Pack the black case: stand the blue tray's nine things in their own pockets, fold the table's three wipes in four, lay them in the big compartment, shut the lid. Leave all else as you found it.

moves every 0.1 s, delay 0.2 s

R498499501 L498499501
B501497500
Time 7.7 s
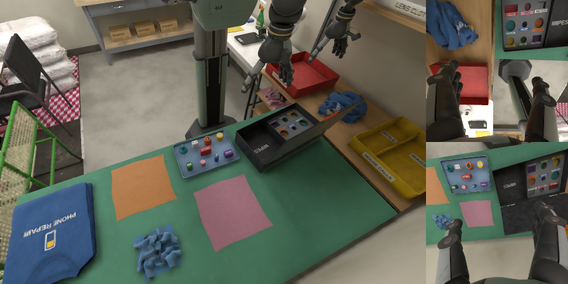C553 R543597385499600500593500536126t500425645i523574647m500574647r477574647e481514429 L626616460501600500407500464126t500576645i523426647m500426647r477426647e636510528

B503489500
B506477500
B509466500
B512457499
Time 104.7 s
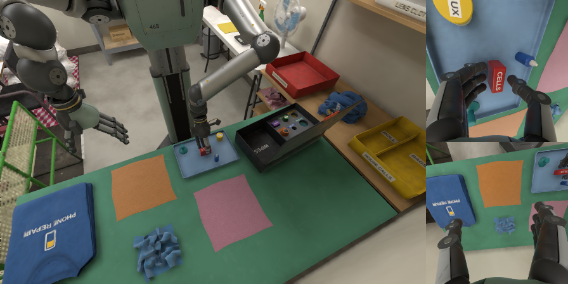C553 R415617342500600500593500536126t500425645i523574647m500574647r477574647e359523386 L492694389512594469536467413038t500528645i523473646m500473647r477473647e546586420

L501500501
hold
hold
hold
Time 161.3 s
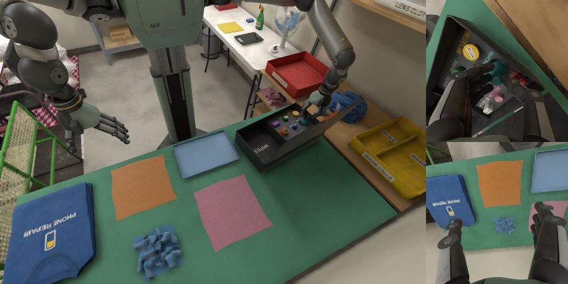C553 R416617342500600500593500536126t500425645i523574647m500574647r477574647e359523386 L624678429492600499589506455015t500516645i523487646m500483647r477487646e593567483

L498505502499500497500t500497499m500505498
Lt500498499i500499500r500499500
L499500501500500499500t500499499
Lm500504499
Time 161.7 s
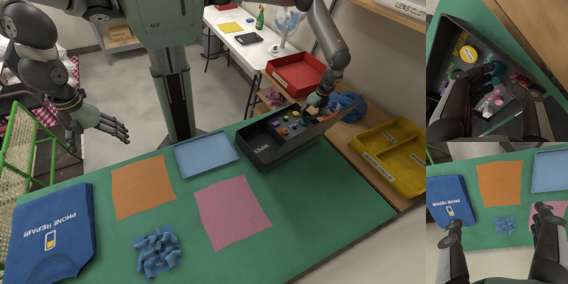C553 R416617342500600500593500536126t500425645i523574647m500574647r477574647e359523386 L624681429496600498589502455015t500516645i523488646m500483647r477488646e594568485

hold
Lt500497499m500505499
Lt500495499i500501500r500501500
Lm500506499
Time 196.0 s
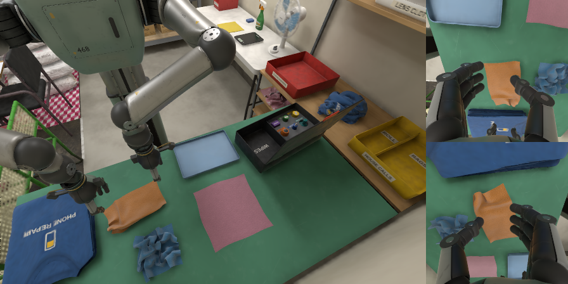C553 R400671315500600500460500592046t500467645i523531647m500531647r477531647e336563323 L446668343500600500538500408047t500533645i523469646m500468647r477470646e503565377

R495517501501488501500t500509498i500495499m500495499r500496499 L483522502500494500500t500497500i500501500m500501500r500501500
R496516500500488500500t500501500i500499500m500499500r500499500 L485522502500494500500t500491498i500504499m500504499r500504499
R495517501500488500500t500504499i500498500m500498500r500498500 L486522502499494500500t500499500i500500501m500501500r500499500
R495518501500490500500t500498501i500501501m500501501r500499501 L487523502499495501500t500495499i500503500m500503500r500503500
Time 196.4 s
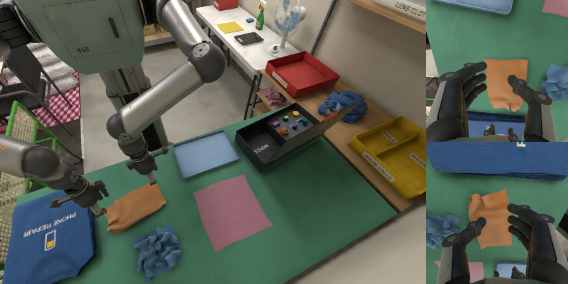C553 R398679315499600501443499582035t500473644i523526646m500526646r477527646e337566322 L438679343500600500547500412037t500528645i523473646m500473646r477474646e495574373

R497520501500492500500 L491524501500497501500t500502501i500500501m500501501r500500501
R498523501500494500500 L495524502500498500500i500501500
R499524501 L497522502
R500521501 L500519501
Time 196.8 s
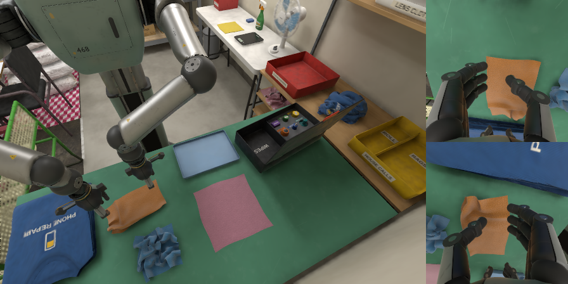C553 R396687315499600501433498575037t500472645i523527647m500527647r477526647e338570323 L434688343500600500552501415033t500525644i523475647m500475647r477475646e491580373

R500515502 L501513501
R500509501 L500507502
hold
hold
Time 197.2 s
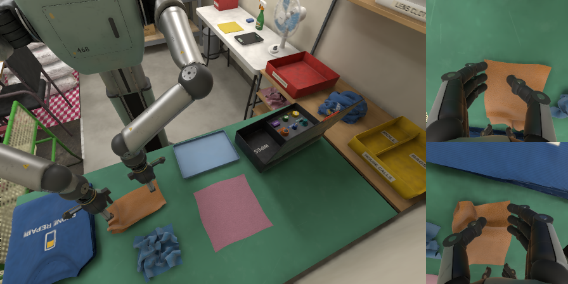C553 R396696315499600502433498574038t500472645i523527647m500527647r477526647e340576323 L434696343500600500553500415034t500527645i523475647m500475647r477475647e488586373

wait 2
R501499501
R502499501 L501499500
hold
L501499501
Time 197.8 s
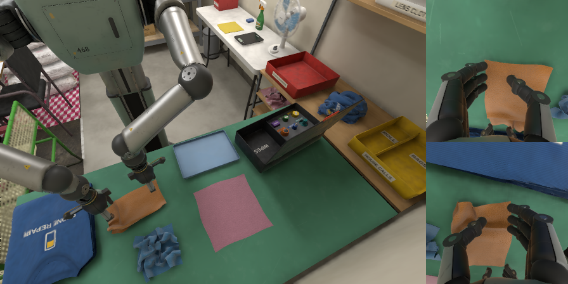C553 R396696315499600501433498574038t500472645i523527647m500527647r477526647e341576323 L433696343500600500552500415035t500527645i523475647m500475647r477475647e488586373

R500499501
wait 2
R500501501 L500502501
R500504501 L500504501
R500505501 L500505501
R500504501 L500505500
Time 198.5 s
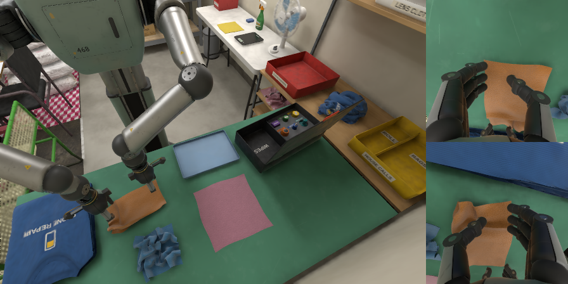C553 R396697315499600501433498574038t500472645i523527647m500527647r477526647e341577323 L434697343500600500552500415035t500527645i523475647m500475647r477475647e488586373

R500504501 L500505501
R500505501 L500504501
R500504501 L501504501
R500502501
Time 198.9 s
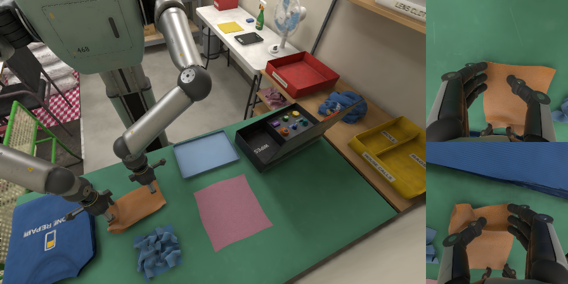C553 R396699315499600501433498574038t500472645i523527647m500527647r477526647e342578323 L434699342500600500552500415035t500527645i523475647m500475647r477475647e487588373

hold
hold
hold
R500499501 L500500501
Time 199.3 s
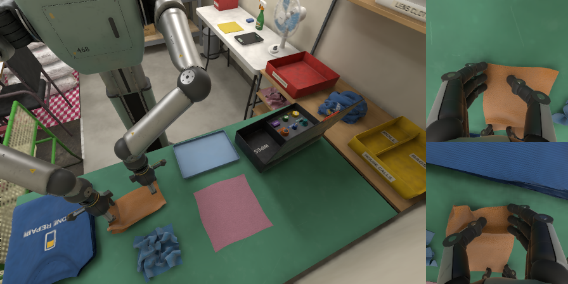C553 R396701315499600501433498574038t500472645i523527647m500527647r477526647e342579323 L434700342500600500552500415035t500527645i523475647m500475647r477475647e487589373

R500501501 L500501501
R500502501 L500502501
R500502501 L501502501
R500502501
L500502501m500500499
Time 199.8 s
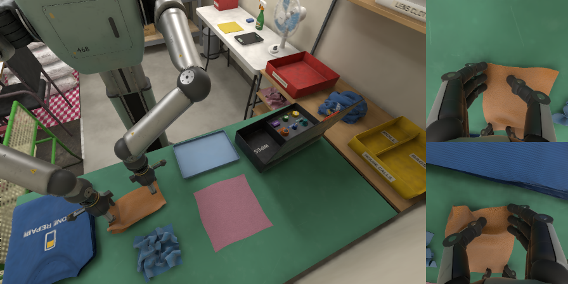C553 R396701314499600501433498574038t500472645i523527647m500527647r477526647e342579324 L434701342500600500552500415034t500527645i523475647m500475647r477475647e487589373

Ri500499500 Lt500501500
Ri500499499m500499499
Rr500501500
hold
Lr500499500
Lt500501501
Lt500502501
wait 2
Rt500503500i500497501m500498501r500496500 Lt500498501i500504500m500502501r500503500
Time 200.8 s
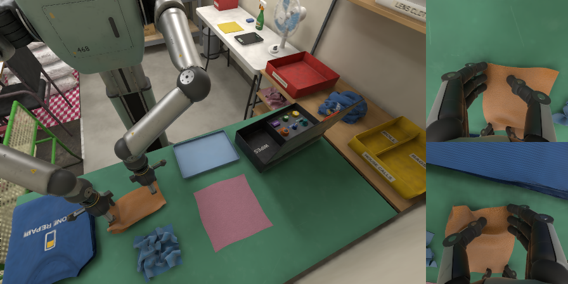C553 R396701314499600501433499574036t500472645i523526646m500526646r477527647e342580324 L434701342500600500553500415034t500527645i523475647m500475646r477474647e487589373

Rt500505500i500496500m500496500r500495500 Lt500496501i500505500m500504501r500505500
Ri500496500 Lt500496500i500505500
Rt500505500i500495500m500495500r500494500 Lt500495500i500506500m500506500r500505500
Rt500506500i500495500m500495500 Lt500494500i500506500m500506500r500505500
Rt500501499i500495500r500494499 Lt500499500i500506500m500507499r500505500
Ri500495500m500495500r500498499 Li500506500m500507500r500505500
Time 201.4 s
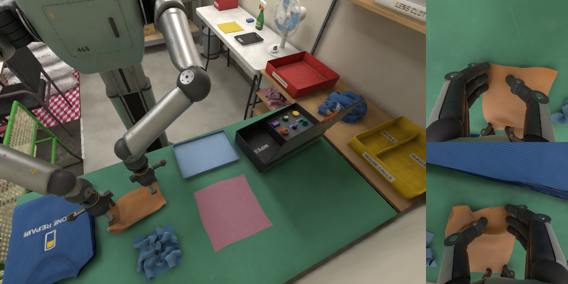C553 R396701314499600501433498574030t500474645i523521647m500522646r477525647e342580324 L434700342500600499553499415029t500525645i523480647m500478647r477479647e487589373

Ri500495500m500495500 L500502503i500506500m500507500r500505500
R500501501i500495500m500495500 Li500506500m500506500r500505500
R500501501t500499500i500495500m500495500 Li500506500m500507500r500506500
Ri500494500m500494500 Li500506500m500507499r500506500
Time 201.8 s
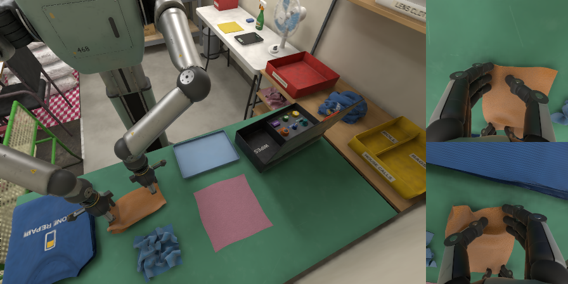C553 R396701314499600501433498574026t500474645i523517647m500518647r477523647e342580324 L434700342500600499553499415023t500525645i523486647m500484647r477484647e487589373

Li500506500m500507500r500506500
Ri500494499m500494499 Li500506499m500507499r500506499
Ri500493499m500499499 Li500507500m500506500r500506500
Ri500493499 Lm500507500r500506500
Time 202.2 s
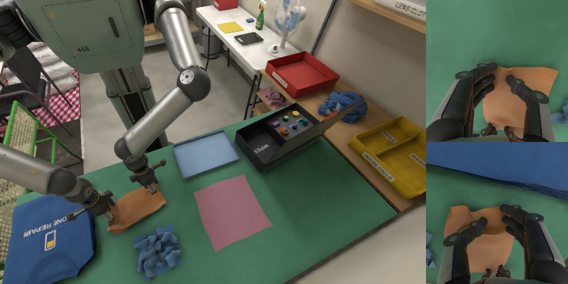C553 R396701315498600502433498574025t500474645i523514647m500516647r477523646e342580324 L434700342500600499552499415017t500525645i523493647m500491647r477490647e487589373

Ri500494499 Li500504500m500506500r500505500
Ri500497500 Lt500498499i500502499m500502499r500501499
Rt500503500i500497499m500497500r500498500 Lt500492498i500504498m500504498r500503498
Rt500508498i500495498m500495498r500496499 Lt500488497i500506498m500506497r500504498
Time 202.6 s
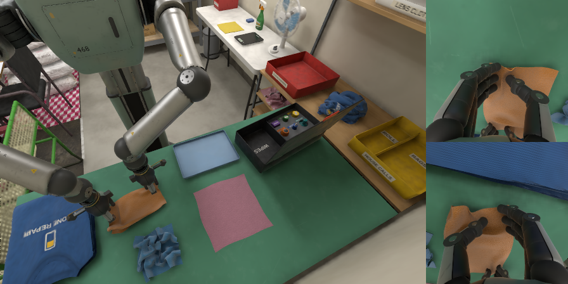C553 R396701315498600502433498574025t500474644i523509647m500516647r477523646e342580324 L434700342500600499552499415011t500525645i523498647m500496648r477496647e487589373

Rt500512497i500493497m500493498r500494499 L500502502t500486496i500506497m500506497r500505498
Ri500492497r500494499
Rt500509498m500495499r500495499 Lt500491497m500504498r500504499
R500501501i500495499m500496499r500495499 L500502502m500505498
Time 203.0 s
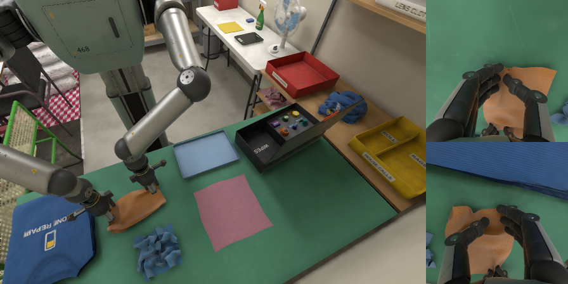C553 R396701315498600501433498574016t500478644i523508646m500512645r477520646e342580324 L434701342500600500552499415001t500519644i523504645m500500646r477500645e487589373

Rt500505499i500496499r500495499
Rm500497500
R500501500t500503499i500497500m500497500r500495499
R500502500t500503499
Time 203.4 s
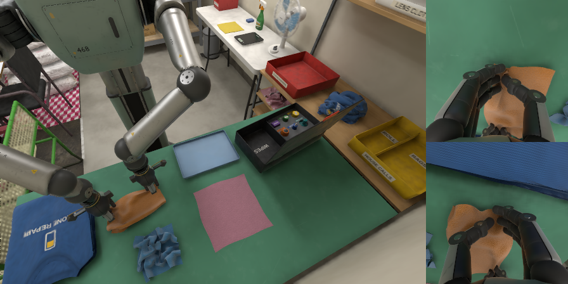C553 R396702315499600502433498574002t500487642i523500644m500506644r477517645e342580324 L434701342500600499552499415000t500517643i523505644m500500646r477503644e487589373

Rm500498500r500494500
R501501500i500498500m500498500r500494500
Rt500503500
Ri500498500r500494499
Rm500498500 L500503502
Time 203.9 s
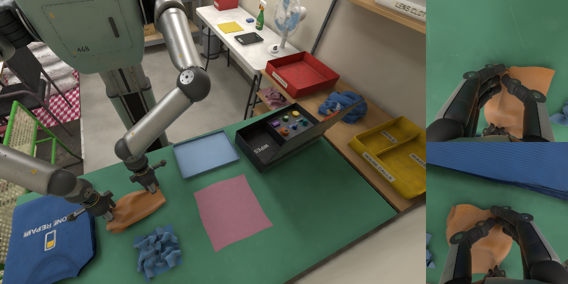C553 R396702315499600502432498574000t500489642i523497644m500504645r477516646e342580324 L434701342500600499552499415000t500517643i523505644m500500646r477504644e487589373

Rt500504499i500498500m500497499r500493499 L500502502
R501501500
Ri500498500m500497499r500492499
Rt500504499m500496499
hold
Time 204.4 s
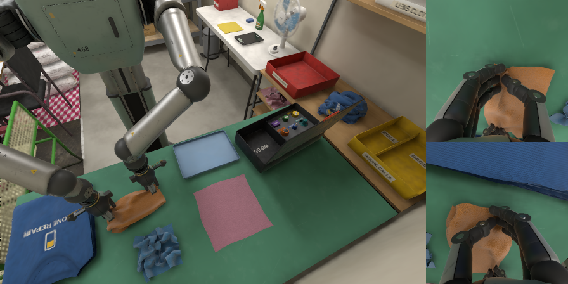C553 R396702315499600502432498574000t500490642i523495644m500503645r477515646e342580324 L434701342500600499552499415000t500517643i523505644m500500646r477504644e487589373

hold
Rm500495498r500492498
hold
Rt500504498m500495498
hold
Rr500496499
